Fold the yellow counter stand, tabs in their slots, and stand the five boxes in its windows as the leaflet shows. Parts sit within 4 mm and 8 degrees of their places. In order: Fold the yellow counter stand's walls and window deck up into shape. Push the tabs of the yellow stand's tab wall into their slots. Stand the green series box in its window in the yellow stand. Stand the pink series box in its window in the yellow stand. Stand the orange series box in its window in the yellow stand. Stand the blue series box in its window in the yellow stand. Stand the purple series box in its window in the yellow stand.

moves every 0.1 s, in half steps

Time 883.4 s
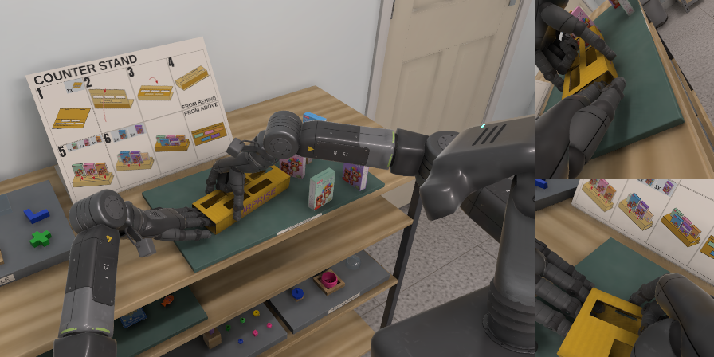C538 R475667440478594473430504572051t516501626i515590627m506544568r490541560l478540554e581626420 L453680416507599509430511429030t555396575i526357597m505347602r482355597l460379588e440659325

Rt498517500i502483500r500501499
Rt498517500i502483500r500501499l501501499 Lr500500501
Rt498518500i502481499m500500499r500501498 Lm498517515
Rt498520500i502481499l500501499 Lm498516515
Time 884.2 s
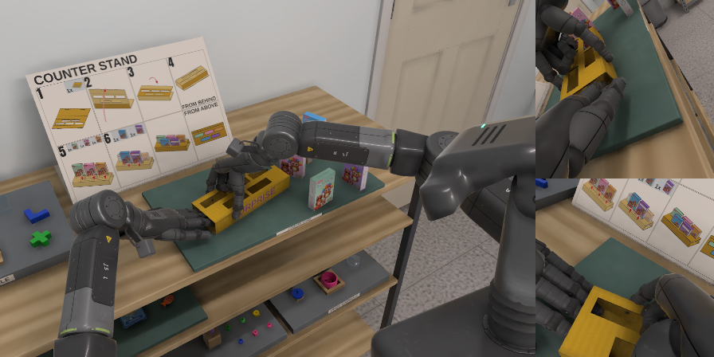C538 R475667440478594473430504572047t516503625i515585626m506545564r490542557l478541552e581626419 L453680416507599509430512430030t555396575i526357597m503347603r485355598l461382591e440659325

Rt498527498i502476498m500500499r500501499 Lr495501500l499496495
Rt499520500i502482499 Lm500516514r495500499
R503498500497498503500t500507500i501494500r500500499 Lr494500499
R503496500497498506500t500499500i500501500m500500501r500499500
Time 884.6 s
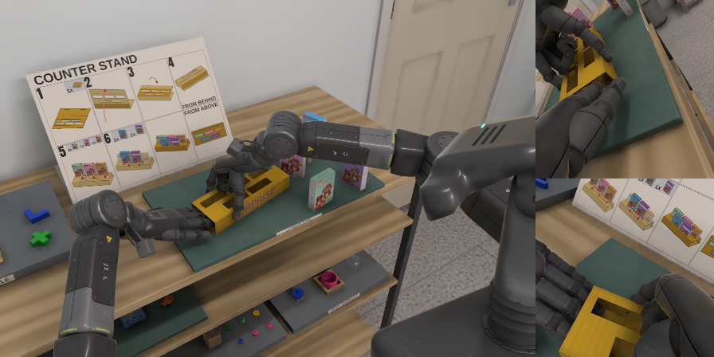C538 R475667440478593472430504571049t516502625i514587626m506545564r490543557l478541552e581627420 L453680416507599509430512430030t555396575i526357597m504347602r483355597l460380588e441659325

R503496500499498507500t500499500i500501500 Lr495501501
R503496500500500506500t500498500i501500500 L500516497490498505500
R503498500499500501500i501499501 L503514497496498502500
Rt500498501 L501512499501498499500m499516514r502500500
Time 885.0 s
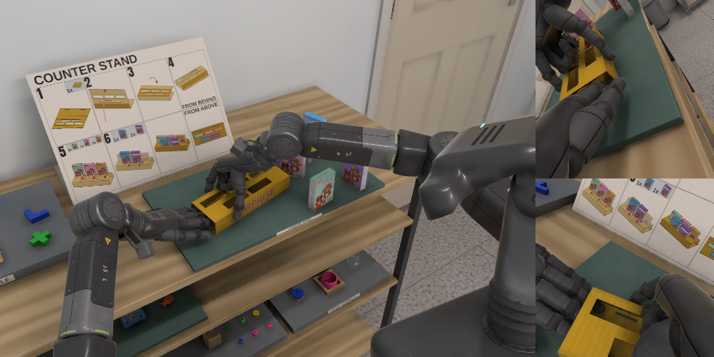C538 R475667441475593472430503571055t516499625i515593626m506545564r490542557l478541552e582627420 L453681416509599511430514430029t555396575i526357597m505348603r479356598l460379588e440659324

Rt499495500i500503501m500499504r500499502l500500502 L498508496504498498500r503499500
R503498497t499497500i501500500m500498505l500500503 L494502492506498497500
Rt499498500i500501500m500499509r500498509l501498508 L483500480504498498500m499514512
R503500500497500497500t500504500i500494500m500500506r500499507l501498505 L475500472r501500499
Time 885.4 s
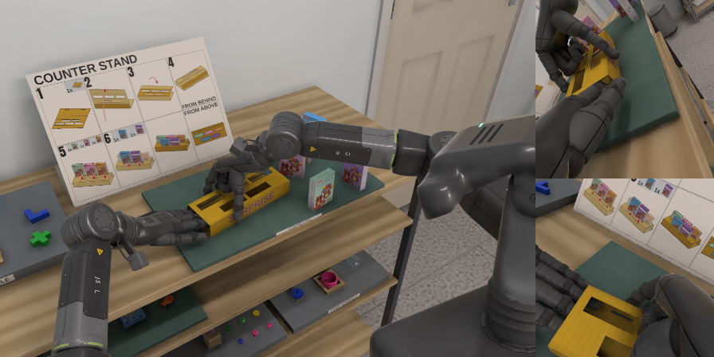C538 R475667440475593472430503571060t515495625i515597626m506543572r490540562l478540557e582627420 L451681415512598517431521430026t555396575i526357598m505353608r482355598l460379588e440661320

R504502501496500496500t500509501i500490501m500501500r500500502l501499501 L466496461499500501500i501499499m499510509r501500500
R503504500494500495500m500500497r500500497 L460492455
R503502500494500495500t499508501i500491501r500500497 L462482452499498501500m499506505l500498497
R501502501494500495500t499508501m500500497r500500497l501501498 L471464455501498499500m500502501
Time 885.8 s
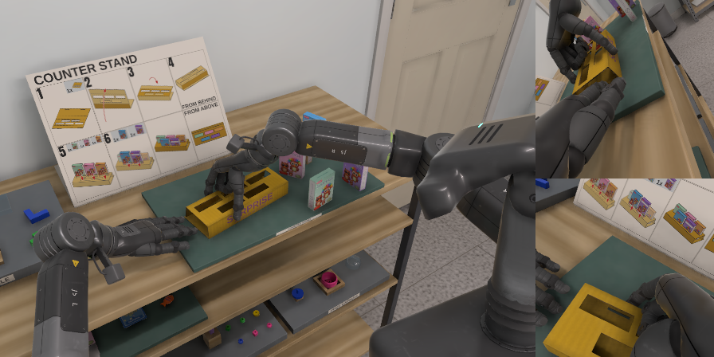C538 R475667441479592468430508571055t515498625i515593626m506543570r490540562l479540556e580627419 L443678406512598518432521430023t555396575i527357597m503360615r483355597l461379588e438659314

R503502500494500495500m500500497r500500497l501501498 L488436457507494493500m500496497r500500499
R503502500496500496500m500500497l501501498 L504414460512492487500m501488490
R503502500496500496500m500500497r500501497l500500498 L517400461515490484500m501490491r499500500
L519396464515492484500m501493493
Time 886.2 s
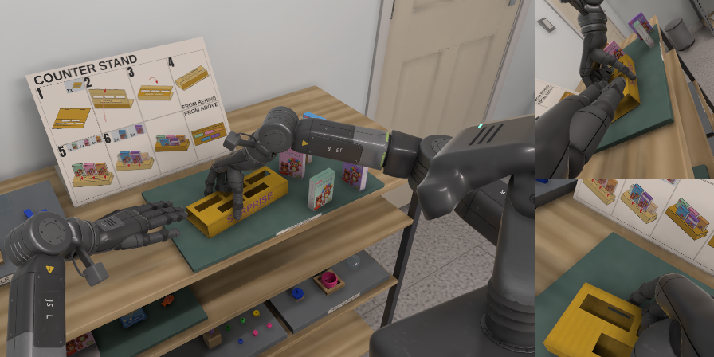C538 R475668441481592465430512570055t515498625i515593626m506544566r490541559l479541554e578627418 L444661399520594527438533429029t555396575i527357597m504350606r482354597l461379588e436654304

R503504500497500497500m500500497r500501498l500500498 L521398465515492484500m500496495
R504504498 L521402468515492484500
Rm500501498r499501498l500501498 L518416471513492485500
L515436478509494490500
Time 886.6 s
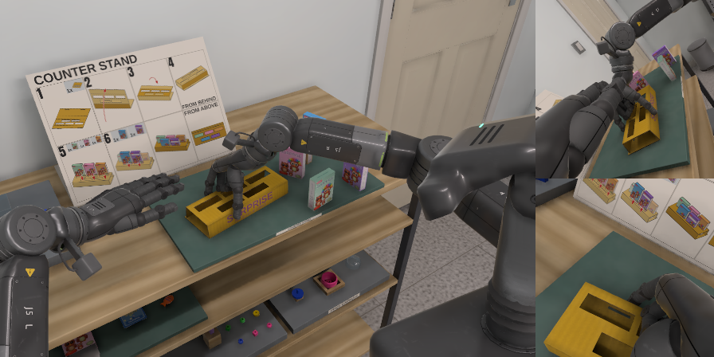C538 R475668441482592465430513570055t515499625i515593626m506544563r490542556l478541552e577627418 L448643393527589537446546430030t555396575i527357597m504346602r482355598l461379588e436649296

L509466490505496494500
Ri500492501r500502499 L507486495
hold
hold
hold
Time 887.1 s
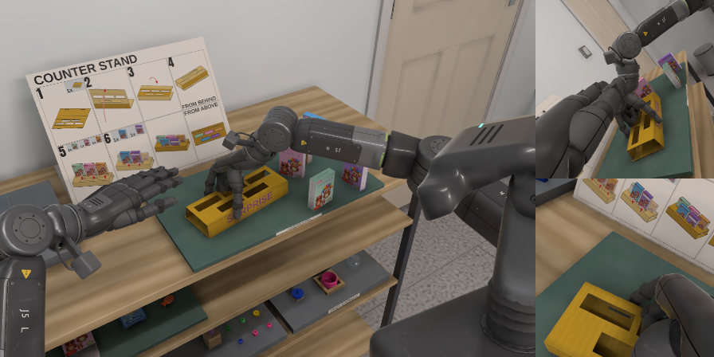C538 R475668441482592465430513570055t515499625i516593626m506545563r490543555l478542551e577628418 L449640392529588538447548430030t555396575i527357597m504346602r482355598l461379588e436647294

Rt500512501i500487501r500500501
Rt500515501i500484501
Rt500515501i500483501
hold
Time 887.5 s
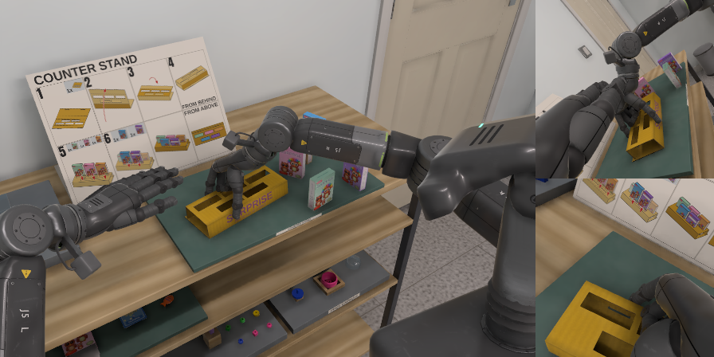C538 R475668441482592465430513570050t515501625i515589627m506545563r490543556l478542551e577627418 L448640392529588538447548430030t555396575i527357597m504346602r482355598l461379588e436647294

Rt500514501
R503500497500500500500i501487500r500500499
hold
hold
R504500496
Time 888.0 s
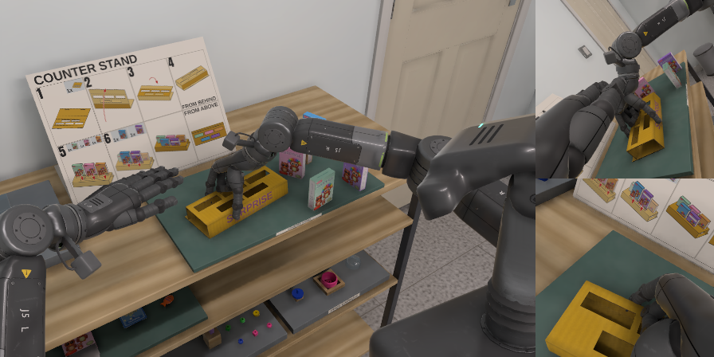C538 R475668441482592465430513570050t515502626i516589627m506545563r490543556l478541551e577628418 L449640392529588538447548430030t555396575i527357597m504346602r482355598l461379588e436647294

R504500496501500501500
hold
hold
R504500498500500500500
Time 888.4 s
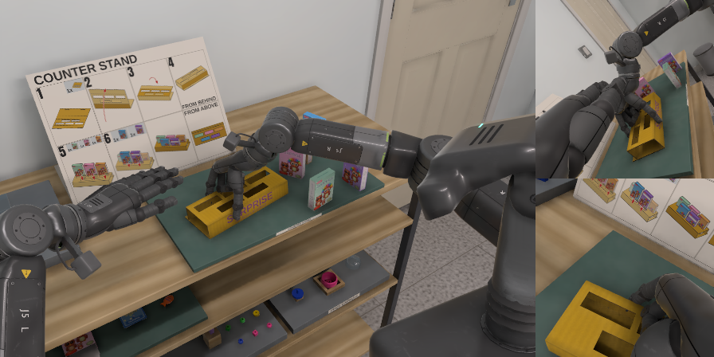C538 R475668440482592465430513570050t515502626i516589627m506545563r490543556l478541551e578627418 L448640392529588538447548430030t555396575i527357597m504346602r482355598l461379588e436647294

R503500497499500499500
R503502497497500497500
R503502497497500497500
hold
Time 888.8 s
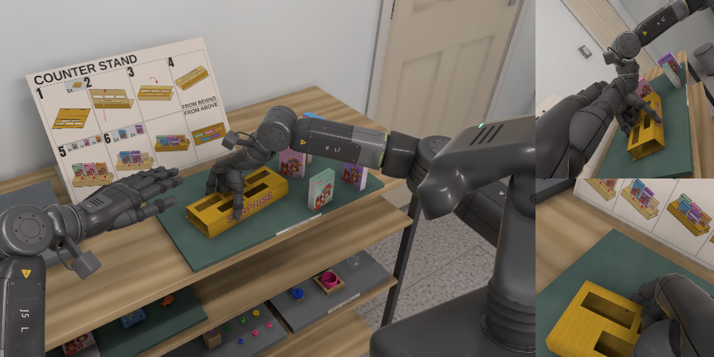C538 R475668440483592464430515570050t515502626i516589626m506545563r490543556l478541551e577627417 L449640392529588538447548430030t555396575i527357597m504346602r482355598l461379588e436647294

Ll500501500
hold
hold
R503502497500500500500 L498534514486500509500l499496495
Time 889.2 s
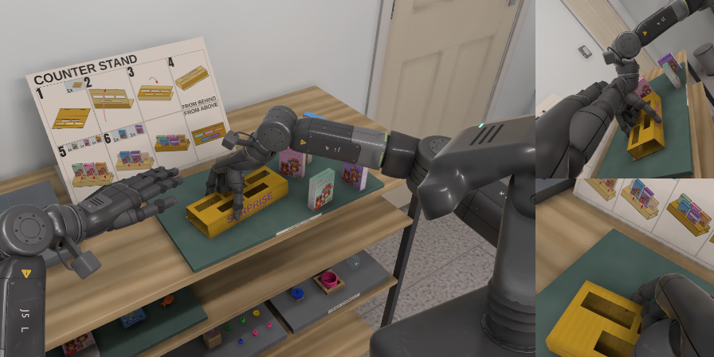C538 R475668440483592464430515570050t515502626i516589626m506545563r490543556l478541551e577627417 L448641392528588538447547429030t555396575i527357597m504346602r482355598l461382591e436647294

R503500497501500501500t501512500i500488500 L493572529474498520500
L492596539466498523500
L492594539467498524500
Rt501512501i500490500 L490596537467498524500
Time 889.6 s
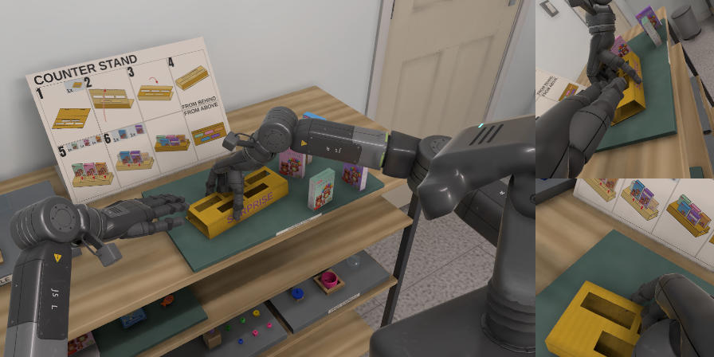C538 R475668440482592465430514570050t515501625i516588626m506545563r490543556l478541551e577627418 L446660399513598517443522421030t555396575i527357597m504346602r482355598l461379588e435650304

R504500498 L493590534470498524500
L504572528480498517500
Rt501511501 L514546521
Ri500491500 L521532516
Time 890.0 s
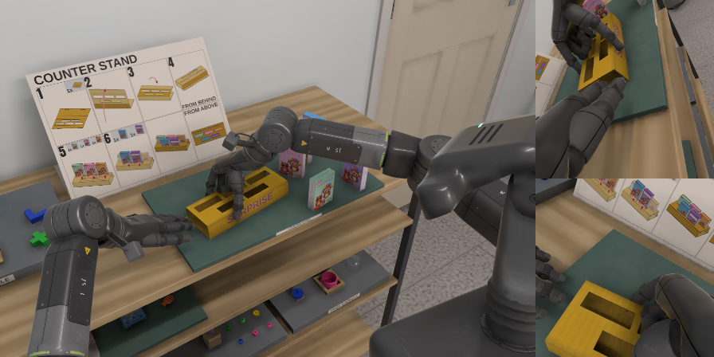C538 R475668440483592465430514570050t515501625i516589626m506545563r490543556l478541551e577627418 L446674404504600505442506419030t555396575i527357597m504346602r482355598l461379588e437653312

Rt501513500i500489500 L522528515
L525520517
L525508520
L527498521
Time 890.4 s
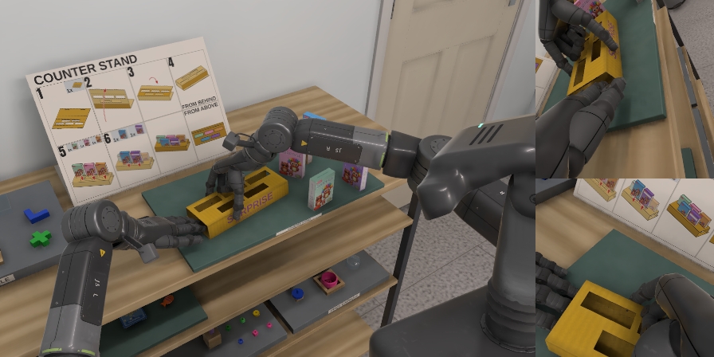C538 R475668440483592465430514570050t515502625i515589626m506545563r490543556l478541551e577627418 L450678408504600505442507419030t555396575i527357597m504346602r482355598l461379588e437656314

L522498517
L515510508
L506522500
L500526494
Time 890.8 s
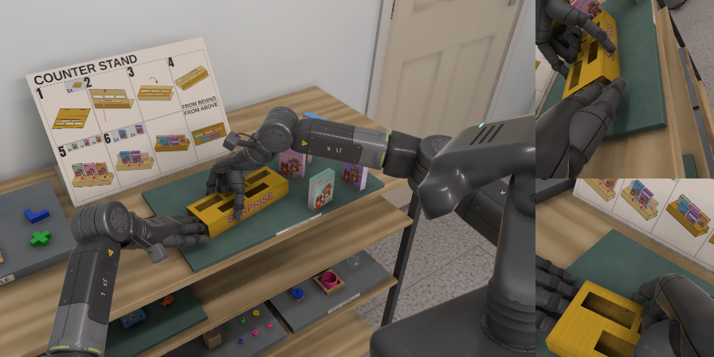C538 R476668440482592465430514570050t515502625i515589626m506545563r490543556l478541551e577627418 L452680410504600507442508419032t555396575i527356597m504344599r482354597l461379588e438657316

L501522493m501502503r501501501
L501518496i499501501m500504505r501501501
L503514497m501504506
Lm501507508
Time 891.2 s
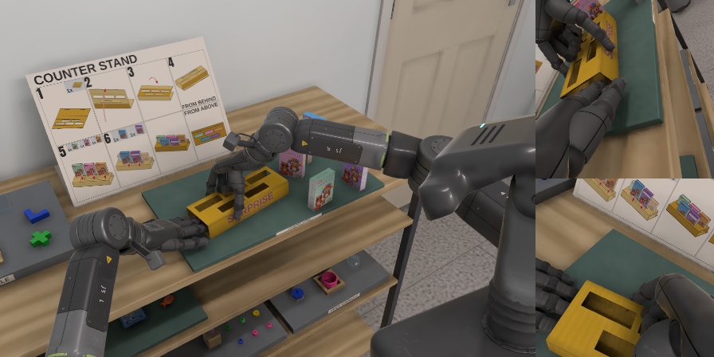C538 R476668440482592465430514570050t515502625i515589626m506545563r490543556l478541551e577628418 L452681410506599509443510419033t555396575i527355595m504342597r482353595l461379588e438658314

Li500503503r501503503
Li500503504m501508509
Rt501517501i501483500
R501498499501500501500t501518500i501482499 Li499503504r501503503
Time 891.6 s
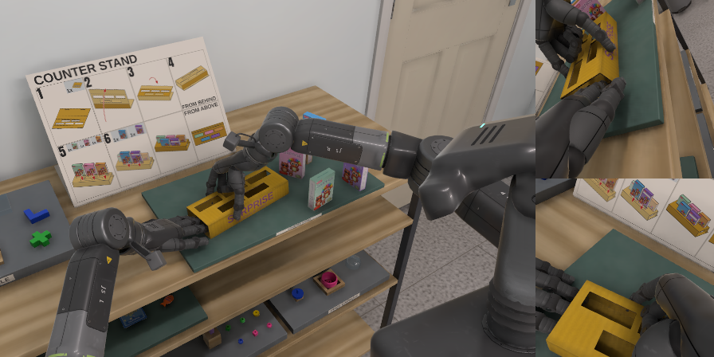C538 R476668440482592465430514570049t515502625i515589626m506545563r490543556l478541551e577628418 L452681410506599509443511419032t555396575i527355596m504343598r482354596l461379588e438658314

R503498497504500504500t501520500i501480499 Lm501508509r501503503
R503496497504500504500 Ll500501500
R503494497504500504500 Lm501509510r501503504
R501494499506500505500 Lr500502503
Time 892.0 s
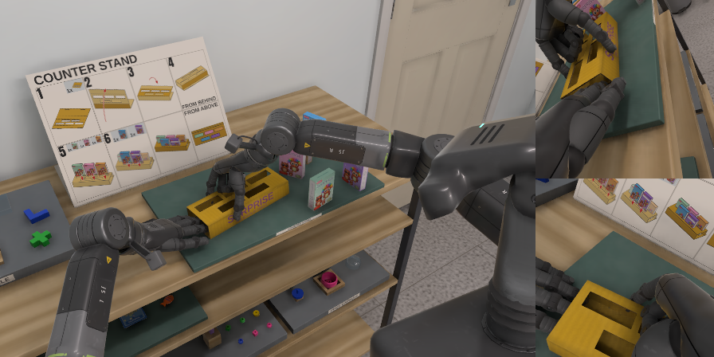C538 R476668440481592467430510571049t515503625i515588626m506545563r490543556l478541551e579627419 L452681410506599510443511419032t555396575i527356596m504344598r482355597l461382591e438658314

R501494499505500507500 Lm501509510l499496495
R501496499505500507500t501519500i501484500 Li500503503m501510511r500503504
R501496499506500505500t501515500i501488500
R501496499506500505500t501513500i501490500 Lm502511511
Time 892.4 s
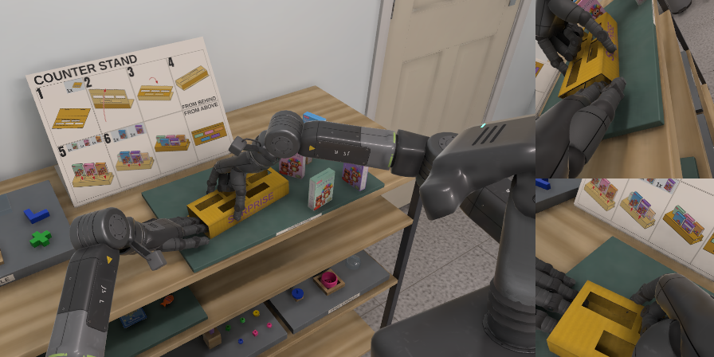C538 R476667440477593471430505571048t515502625i515586626m506545563r490543556l478541551e581627420 L453681410506599510443511419031t555396575i526357597m504345599r483355598l461380588e438658314

Rt501512500i501491500 Li500503503m502511512r499502502
Ri501492500 Lm502511512r499503503
R501498499501500501500t501511501i501494500 Lr499502501
Rt501509501i501495500 Lm502512513r499502502
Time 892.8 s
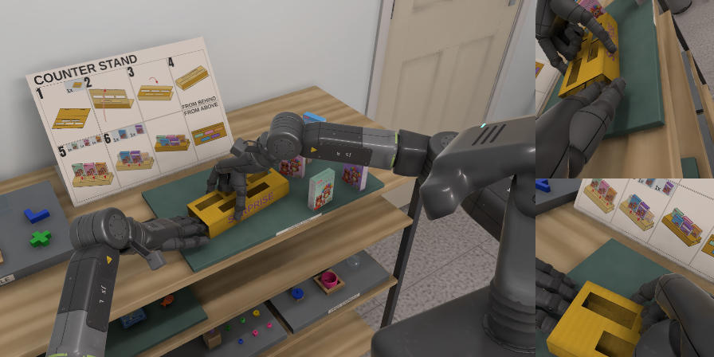C538 R476667440476593472430503571049t514502625i515587626m506545563r490543556l478541551e582627420 L453681410506599510443512419031t555396575i527357597m504345600r483356598l461379588e438658314

Rt501507501i501496500 L500516494
Ri500497500 Lm502513513r499502503
Rt501511500i500493500 Lm502512512r499502502
Rt501514500i501489500
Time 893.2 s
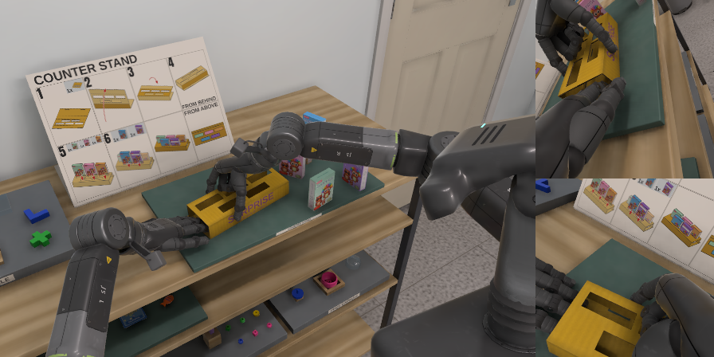C538 R476667440476593472430503571050t515502625i515588626m506545563r490543556l478541551e582627421 L452681410506599510443512419030t555396575i527357597m504345600r482356598l461379588e438658314

R499498499t501511500i501491500 Lm503513513
R491498492500506500500t500503500i500497500e486492495 Lm503514514
R481498485497512500500t500499500i500502500e481486488
R482496484499510501500t501499501i500503500
